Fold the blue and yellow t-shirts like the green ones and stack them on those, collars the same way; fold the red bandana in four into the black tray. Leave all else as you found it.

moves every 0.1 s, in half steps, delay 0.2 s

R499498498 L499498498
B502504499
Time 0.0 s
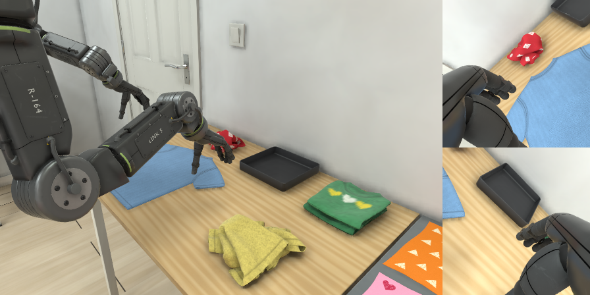C525 R491597432500600500573500568081t513490603i518589604m503590605r489590602l476588586e438564350 L427585500500600500427500432080t513510603i518411604m503410605r489410602l476412586e341522513

B508515497
B515528494
B521540491
R493500513 B525547490
B526548490
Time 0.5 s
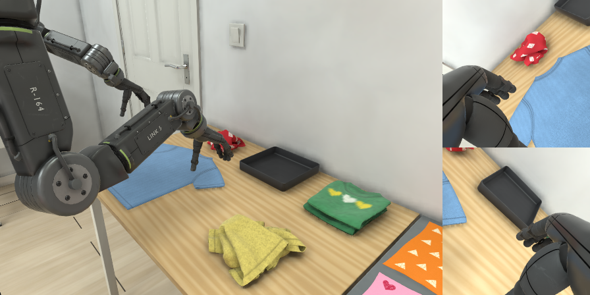C525 R489597438500600500574500567081t513490603i518589604m503590605r489590602l476588586e436564357 L426584507500600501426500433080t513510603i518411604m503410605r489410602l476412586e341522520

B524544491
B519536492
B512523495
hold
hold
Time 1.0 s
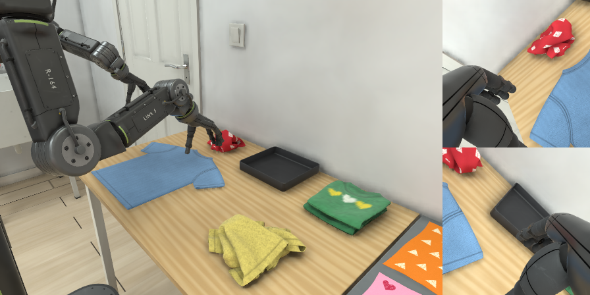C525 R484597461500600499576500564081t513490603i518589604m503590605r489590602l476588586e428564380 L423585533500600499424500435080t513510603i518411604m503410605r489410602l476412586e339522547

hold
hold
hold
hold
hold
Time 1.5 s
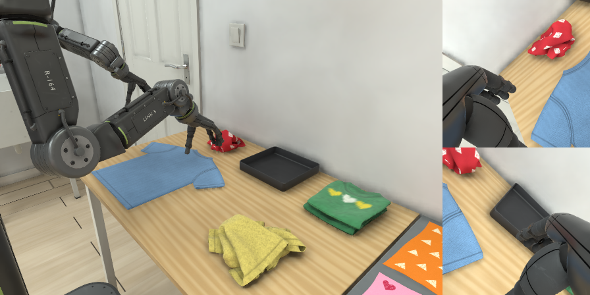C525 R484597460500600500577500564081t513490603i518589604m503590605r489590602l476588586e427564382 L423585532500600500424500435080t513510603i518411604m503410605r489410602l476412586e339522549

hold
L498498494
hold
hold
hold
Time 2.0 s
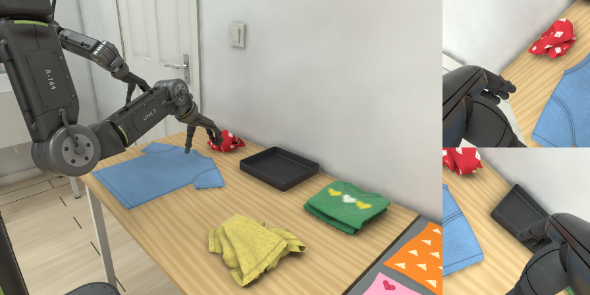C525 R484597461500600500577500564081t513490603i518589604m503590605r489590602l476588586e427564382 L423585532500600500424500435080t513510603i518411604m503410605r489410602l476412586e338522549

hold
R499508498e501510502 L499508498e500510500
R499522496e501524502 L499522498e500524500
R499542498e501540502 L499540498e502542499
R499558498e500550500 L499556498e502554499
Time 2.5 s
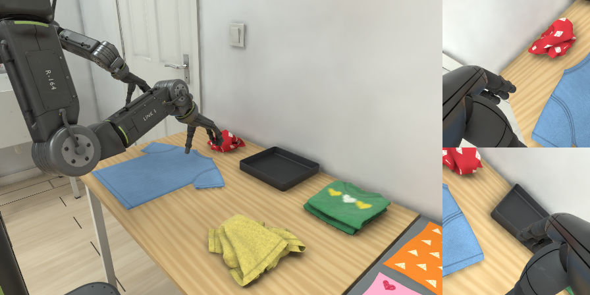C525 R484598461500600500577500564081t513490603i518589604m503590605r489590602l476588586e427564382 L423586532500600500424500435080t513510603i518411604m503410605r489410602l476412586e338522549

R498566501e498556501 L499564498e501560497
R497562499e500556500 L497564499e502560499
R497560499e500558500 L497562499e502560499
R499558496e500558500 L497560499e500560500
R499558498e501558502 L499558498e502560499
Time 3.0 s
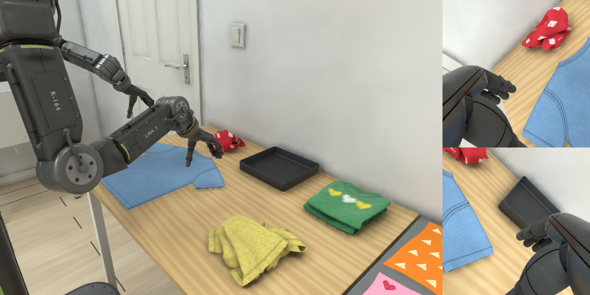C525 R484609461500600500576500564081t513490603i518589604m503590605r489590602l476588586e427573382 L423597532500600500424500435080t513510603i518411604m503410605r489410602l476412586e339532549

R499556498e501558502 L499554498e502558499
R499554498e501558502 L499554498e500556500
R499550498e503558501 L499550498e501554502
R499540498e504554501 L499540498e499548503
Re504538501
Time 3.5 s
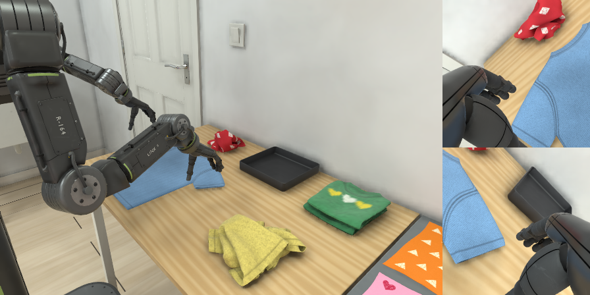C525 R484620461500600500577500564081t513490603i518589604m503590605r489590602l476588586e426584382 L423608532500600500424500435080t513510603i518411604m503410605r489410602l476412586e339543549

hold
hold
hold
hold
R466500511500486500500t500502501i500498501m500497500r500498500l500498501 L499504504500512500500t500498501i500502501m500502500r500502500l500501501
R434500523500470500500t500507502i500496501m500498500r500495500l500497502 L499508511500524500500t500493502i500504501r500505500l500503502
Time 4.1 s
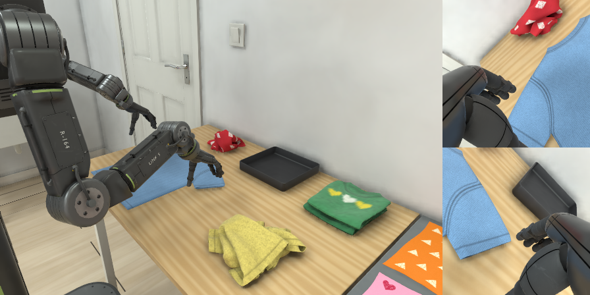C525 R484624461500600500577500564081t513490603i518589604m503590605r489590602l476588586e427591382 L423612532500600500424500435080t513510603i518411604m503410605r489410602l476412586e338549549

R408500533500458500500t500502501i500498501r500498500l500499501 L499512517500534500500t500498501i500502501r500502500l500501501
R398498536500454500500t500505501i500495501m500495500r500495500l500498501 L500512519499538498500t500494501i500505501m500503500r500505500l500504502
R394498537500452500500t500503500i500496500l500497502 L498514521499540498500t500482503i500511502m500507501
R394498537501452502500i500495500m500495500r500495500l500496502 L500514519499540498500t500497500i500505500m500505500r500505500l500503502
R394500537501452502500t500501500i500497500m500495500r500496500l500497501 L500512519500540500500t500499499m500505500r500503500
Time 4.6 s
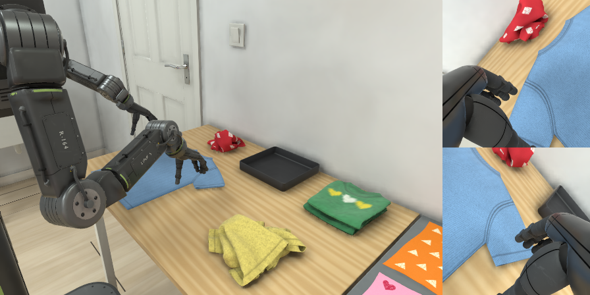C525 R470624466501600499561500579078t513494604i518584606m503585605r490585602l477584588e425591380 L423614535500600500413500450078t513506605i518416606m503413605r490415602l477416588e336547550

R394498537501452502500t500503500i500496500m500495500r500495500l500497501 L500512521500538500500t500500499i500499500m500501500r500504500l500502501
R392498538501452502500t500505500i500496500m500495500r500496500 L500512519500540500500t501481500i500510501m500506500l500502501
R392498538501450502500t500506501i500495500r500495500l500496502 L500512521500540500500t500500499i500503500m500504500r500504500l500503501
R392498538501450502500t500497499i500499500r500498500 L500514519500540500500t500502499i500500499m500504500r500503500l500503501e509474510
R392498538501450502500t500501499i500496500m500495500r500495500l501495502 L502512520501538497500t499506499i500498499m500504500r500505500l500503501e516470512
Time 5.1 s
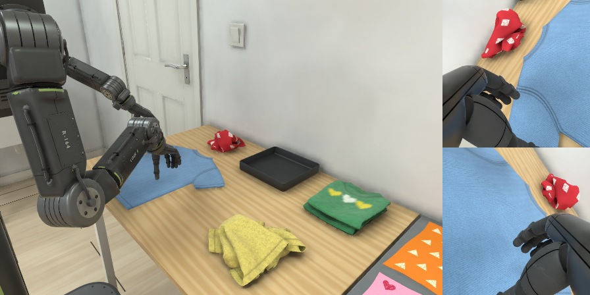C525 R450624474500600499533501594065t513500605i518577606m503578605r490578602l476580590e425591380 L423617539499600500403499475055t513491606i518425607m503421606r490421602l477420590e334544551

R394498537502452499500t500505499i500496500m500495500 L502512520501538497500i500501499l500503501e521468512
R392498538503452501500t500509499m500495500r500495500l500495500 L502512520499538498500t500497500i500503500m500505500r500505500l500504501e527468513
R394498537501452502500t500504500i500496500m500495500r500496500 L500512519500540500500i500504500
R394498537501452502500t500504500i500496500m500495500r500495500l500497500 L500512519500540500500i500505500m500505500r500505500l500504500
R394498537500450500500t500505500i500496500m500495500r500496500l500498500 L500510521502540499500t500497500r500503500l500503500
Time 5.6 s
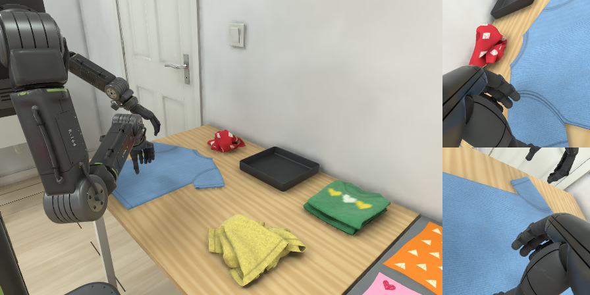C525 R429624482500600500500500600053t513506604i518572606m503572605r490572602l477572592e425592385 L424620543500600500400500502055t513495605i518426605m503427606r490427602l477425591e337538553

R393496539501450502500t500504500i500496500m500495500r500495500l500495500e512502559 L501512523502538499500i500504500m500505500r500504500l500504500
R395496539500450500500t500504500i500495500m500496500r500496500e531496566 L503512522502538499500i500504500r500503500
R394496537501452502500t500504500i500495500m500495500r500495500l500496500e548490575 L503514518500538500500t500497500l500502500
R402500535501452502500t500504500i500495500l500497500e558484580 L504518511499534498500
R411506532501454502500t500504500m500497500r500497500e548484579 L502520506499526498500t500496500r500501500l500501500
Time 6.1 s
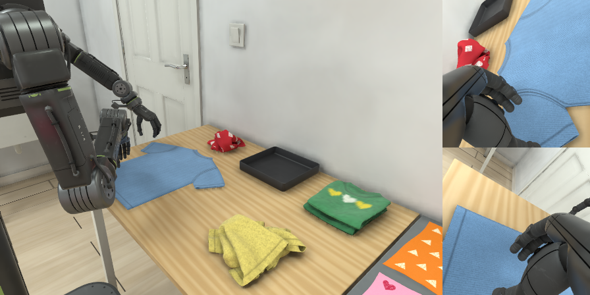C525 R408624490501600500468500595042t513511605i518566606m503565605r490565602l477566592e426593395 L424623548499600500404499528046t513491605i518432605m503433606r490432602l477431592e343534555

R430516526500462500500t500502500m500499500 L501524502499520498500t500494499i500504499m500502499
R448524520500470500500t500510499i500494499m500497500l500499500 L500526500500518500500t500499500i500501500m500501500
R465530517501478502500t500502500i500499500m500499500 L501528497502516499500t500500499
R477536513501482502500t500504500i500497500m500498500r500499500l500499500 L501530497502516499500t500501500
R485538511501484502500t500498500i500502500m500501500 L501530497500516500500
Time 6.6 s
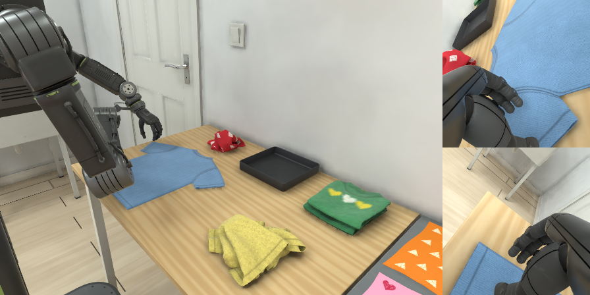C525 R393626497501600499444501583029t513518604i517559605m503561605r490562602l477564592e433591409 L424628549500600500410500544039t513486605i518435605m503435605r490433602l477432592e344540553

R488538510500484500500t500499500 L502530499500516500500
R492528507m500501500
L499512498
hold
L499500496
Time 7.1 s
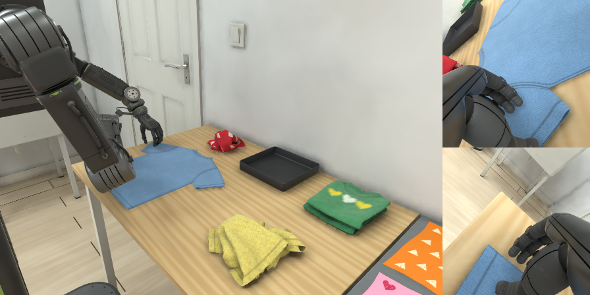C525 R390633499500600499436501577030t513518604i518560605m503561605r490561602l477563592e433590414 L424633549500600499415500552040t513487604i518434605m503434606r490433602l477432592e347546551

hold
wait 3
R501498496 L499496496
hold
hold
R499498496 L501498496
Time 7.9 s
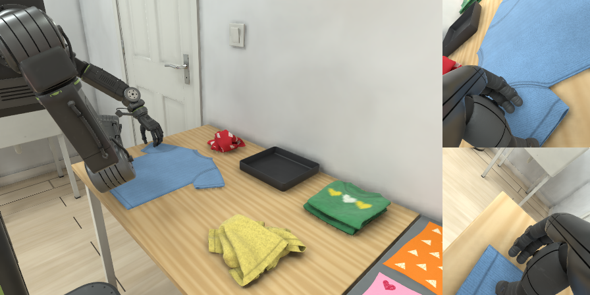C525 R390633499500600499435501576030t513518604i518561605m503561605r490561602l477563592e433590414 L424634549500600500415500553040t513487604i518434605m503434606r490433602l477432592e348547551

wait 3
R497504499 L497504499m500501500r500502500l500502500
R497510499 L496510499t500493499i500504499m500502499r500504500l500504500
R496516499 L494514500t500498500i500502500m500503500r500502500l500503500
R496518499 L494516502t500490498i500505499m500503499r500503500l500502500
R495514497 L496512501t502479495i500511498m500507499
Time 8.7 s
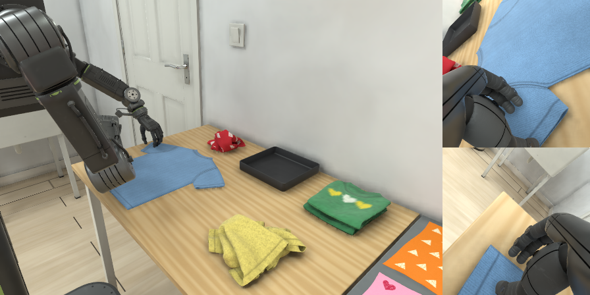C525 R390634499500600499435501576030t513518604i518561605m503561605r490561602l477563592e433590414 L424634549500600500415500553038t513486604i518435605m503435605r490435602l477433592e348547550

R497510499 L498508501t500497500i500502500m500501500r500501500
R499508498 L499506498t500507502i500498501
L499506496t499513503
hold
Lt500506501i500497501
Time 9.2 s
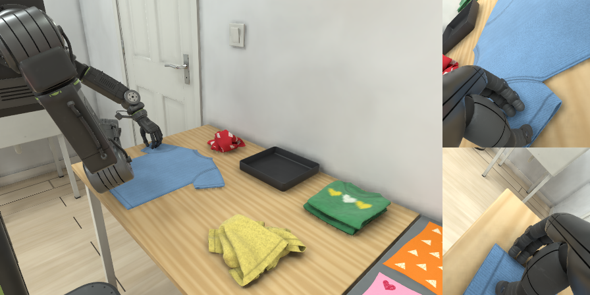C525 R389637499500600499435501576030t513518604i518561605m503561605r490561602l477563592e432591414 L423637550500600500415500553023t513476603i518441605m504439605r490437602l477435592e348549550

R499504498 Lt500507501m500498501
Lt500508501i500496501m500497501
Lt500509501i500496500
Li500495500
Lt500509501
Lt500510500i501496500
Rt500502500i500498500m500498500r500498500l500498500 Lt500504500i500501500m500500501r500502500l500503500
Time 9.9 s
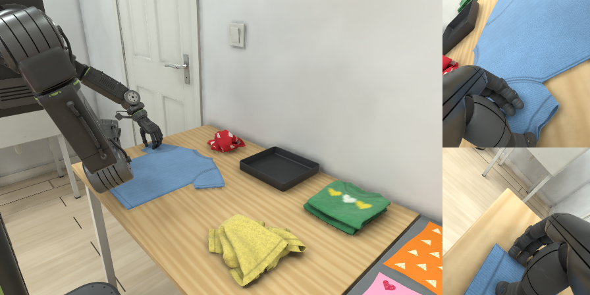C525 R389637499500600499435501576030t512518604i518561605m503561605r490561602l477563592e432591414 L424637549500600500415500553029t513481604i517438605m504439605r490437602l477435592e348549549

R501502497t501511498i500495499m500497499r500495500l500494500 Lt500496500i500503500m500501500r500506500l500506500
Rt502522494i500489498m500494499 Lt501485497i500508499m500503499l500506500
Rt503530489i500485496m500492498r500496500 Lt502476493i500512497m500506498
Rt503525490i500487496m500492498r500496500l500497500 L499504498t503472489i500515496m500508498r500503500l500503500
R501500496t501511496i500492498r500495500l500496500 Lt502481493m500507499r500503500l500503500
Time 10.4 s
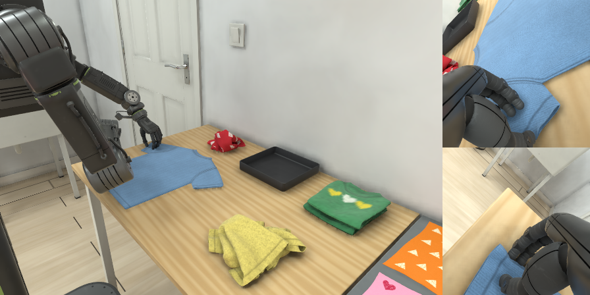C525 R389637499500600499435501576012t513530602i518554604m504557604r490557602l477558592e432591414 L424637549500600500415500553022t513475603i518441605m504441605r490442602l477441592e348549550

Rt500502500i499495499m500498500r500495500l500495500 Lt500496500i500505500m500504500r500504500l500504500
Rt500498502i499497500r500496500l500495500 Lt500503503i499503500m500501501r500504500l500504500
Rt499495503i499498500m500499501r500497500 Lt499506503i500502500r500504500l500504500
Rt500495503 L501500496t499506503i500501500r500502500
R501500497t499492503i500501501m500501501r500502500l500502500 Lt499509503i500499501m500499501r500499500l500499500
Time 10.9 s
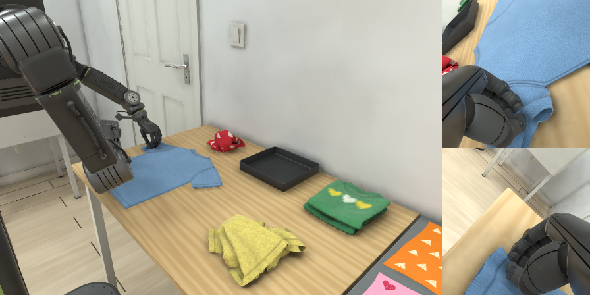C525 R389637499500600500435500576000t514538600i517551604m503552604r490550602l477552592e432591414 L424637549500600500415500553000t514460599i517448604m504447604r490447602l476446592e348549549

Rt499490503i501504501m500503501r500505500l500505500 Lt499512503i500496501m500497501r500496500l500495500
Rt499489503i501505501r500506500l500506500 Lt499512502i500495501r500495500
R501500497t500489502i501505500 Lt500511502i500494501m500496501
Rt500490502i500502500m500501500 Lt500509502i500495501m500496501
Rt500493501i500499500m500499500r500499500l500499500 Lt500500501i500499501m500499501r500504500l501504500
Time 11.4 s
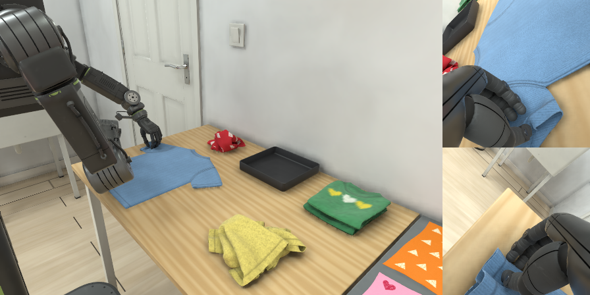C525 R389637499500600500435500576010t513531603i518553605m503554605r490554602l476555592e432591414 L424637549500600500415500553012t513472603i518447604m504446604r490446602l476444592e348549549

Rt500494501r500498500 Lt501490498i500504499m500502500r500505500l501505500
Rt500495501 Lt502480493i500510497m500505498r500505500
Rt500504500i500499500r500495500l500495500 Lt503477491i500512496m500507498r500503500l500503500
Rt501513497i499495499m500497499 Lt501487495i500507498m500504499
R501502496t502520493i499492497m500495498 Lt500496499i500503499r500502500
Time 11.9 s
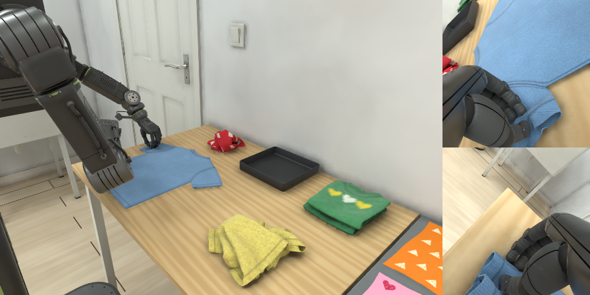C525 R389637499500600499435501576016t513525604i518553605m503553605r490554602l476556592e432591414 L424637549500600500415500553002t514464601i518450603m504448604r490449602l477447592e348549549

Rt501516495r500497500l501497500 Lt500499500i499502500r500502500l500502500
Rt501512495i500493498m500496499 L501500497t500497499i499503499
Rt501508496i500494498r500498500 Lm500501500r500502500l500502500
R501500497t502517491i500488496m500495498l500499500 Lt501489495i500508497m500504499
Rt503520489i500486495m500494498r500498500l500499500 L501500497t503480489i500513495m500506498
R503500497t504526484i499482493m501492497 Lt504475484i499516493m500508497
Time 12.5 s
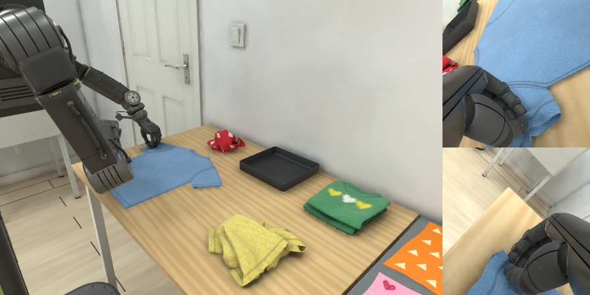C525 R390637499500600499435501576000t514537601i517550604m503549604r490548602l477550592e432591413 L424637549500600500415500553000t513463601i517450604m504450604r490451602l477450592e348549549

Rt504527482i499480491m501492496l500498500 Lt504474483i499518493m500508497l500501500
Rt504527482m501492496r500498500l500498500 L501500496t504473482i500519492m501508497r500501500
R501500496i502478490m500491496l500498500 Lm501508497l500502500
L501500497t506472482i503520492m501509497r500502500l500502500
Ri502477490l500499500 Li503520491
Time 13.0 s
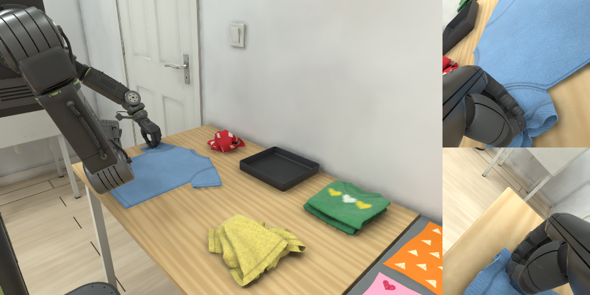C525 R390637499500600500435500576000t513540600i514551605m504547603r490546602l477548592e433591413 L424637549500600500415500553000t512461601i513450604m503452603r490453602l477451592e348549549

Rt504526482r500499500l500499500 L501500497t506472481r500502500
Rt504526482m501492497 Li500522489m501510495r500502500l500502500
Rt503526482i499476489r500498500l500499500 Lt504479485i498518491m501511495r500502500
Ri498476489l500499500
Rt503526482m501492496
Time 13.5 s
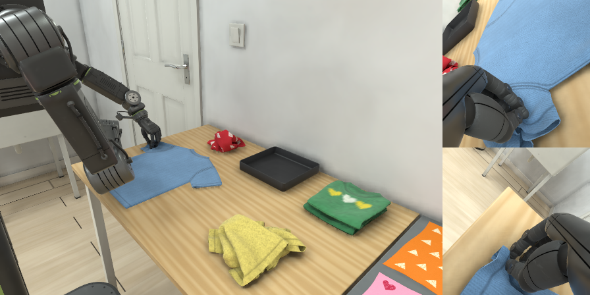C525 R390637498500600500435500576000t515542600i518551606m503545603r490544603l477546592e433591413 L424637549500600500415500553000t514454598i518454604m503452604r490455602l477454592e348549549

Ri499475489l500499500 Lr500501500l500501500
Rl500499500
Rr500499499
Rt504527481i498475488m501491496l500499500
hold
Rr500499500
Ri497474488l500499500
Rr500499500
hold
Rt504527481r500499500
Rm502492496
R501498497 L501496497
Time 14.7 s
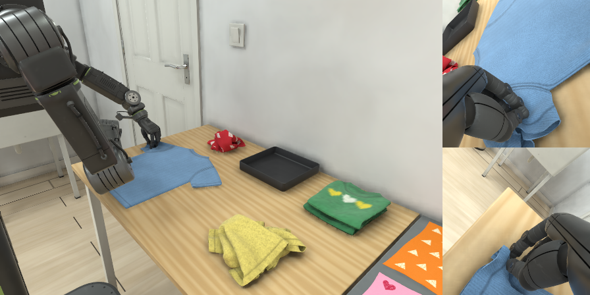C525 R390637498500600500435500576000t515543600i519551606m502542604r489541602l476543592e433591413 L424637549500600500415500553000t514453598i519454604m503452605r490457602l477456592e348549549

R503494497 L501490496e504490505
R503488495i497473487r500499500l500499500 L503482495e502484506
R503484495 L505476494e502482508
R503480495t504527480 L505474494i497519491
R503480495 L504474492
R503480495 L504474492
R503482495 L502474493t504478484r500501500
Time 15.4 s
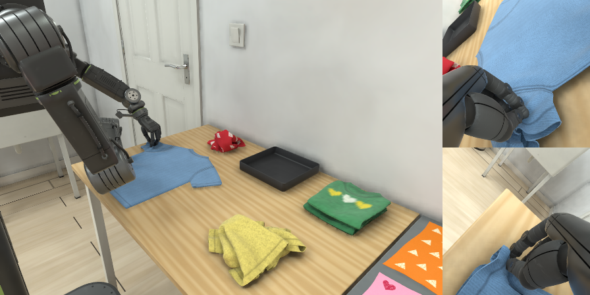C525 R390635498500600500435500576000t515543601i519551606m502542604r489541602l476542592e433590412 L425634548500600500415500553000t514453598i519454604m503452605r490457602l477456592e348546551

R503484495 L503478495l500501500
hold
Lm501512494
Li497519490
hold
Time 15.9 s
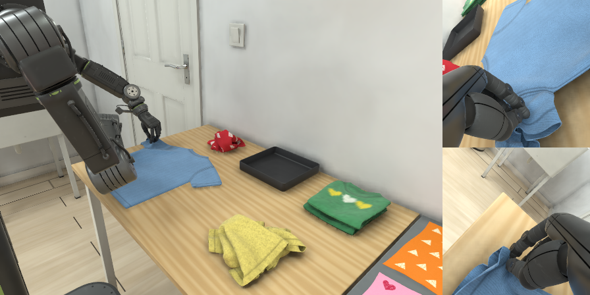C525 R391632498500600500435500576000t515543601i519551606m502542604r489540602l476542592e434590412 L425630548500600500415500553000t514453599i520454604m503452605r490458602l477456592e347544552

Lm503511495
hold
hold
hold
Lm501513494
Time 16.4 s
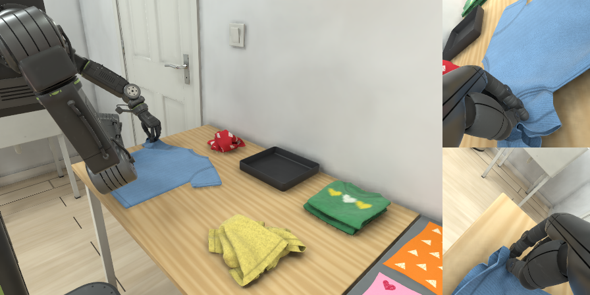C525 R391632497500600499435501576000t515543601i519551606m502542604r489540602l476542592e434590412 L425630548500600500415500553000t512451598i518456604m503452605r490458602l477457592e347544552

L501498496
R502496493503500501500 L507488489503504501500r500501500
R505490490505498503500 L515474481505506503500
R509486487506498505500 L521460475506508506500
R510482484506498506500 L527454471507510508500l500501500
R512482484506500506500 L528454468507510508500
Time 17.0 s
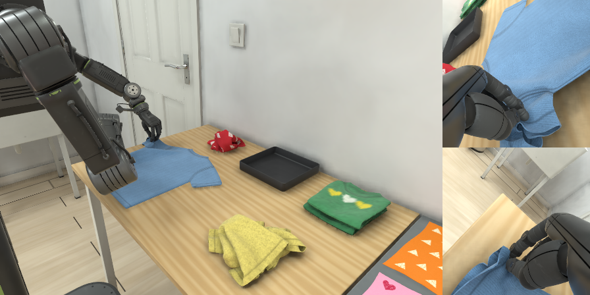C525 R392631497500600501435499576000t515543601i519551606m502542604r489540602l476542592e435590411 L427628546499600501416499555000t512451598i518456604m502453605r490459602l477457592e348543552

R512484484506500506500 L529458466509512508500e540464507
R512486484506500506500 L529462466509512508500
R513488481506500506500 L532468463509514510500
R515490481509500508500 L534472460510514512500
R515492481509500508500 L535478458510514512500
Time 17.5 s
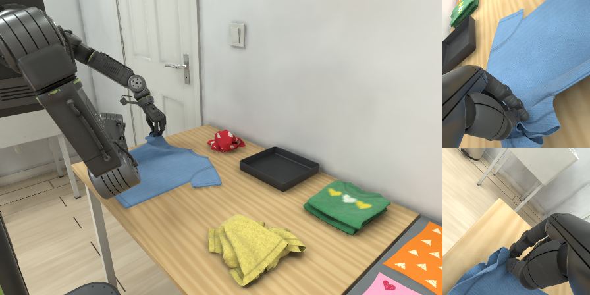C525 R394628494495600505435493575000t515543601i519551606m502542603r489540602l476542592e438590407 L432620540494600507421491560000t512451597i518456604m502453605r490459602l477458592e354536553

R515494481509500508500 L537482457510514512500
R515496481509500508500 L536488455508514512500
R515496481507500508500 L536494455508514512500
R515498481509500508500 L534500456508514512500e567494479
R515502481506500506500 L534506456507514510500e568496477
